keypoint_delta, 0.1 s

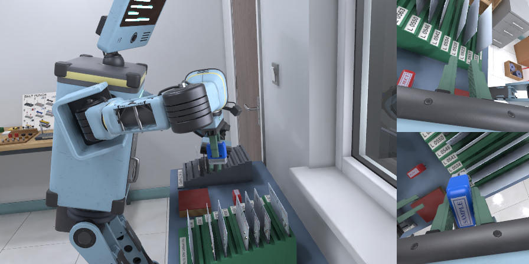R 25 387 1117, 6 100 1, -25 3 -97, 26. L 20 502 1270, -9 52 -85, -96 -27 -7, 18. Base. Camera 681, -2 27 96, 100 8 0

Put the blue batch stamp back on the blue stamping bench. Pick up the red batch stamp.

R506530540501499473508499526 L518508554496478490495480487 B500500500
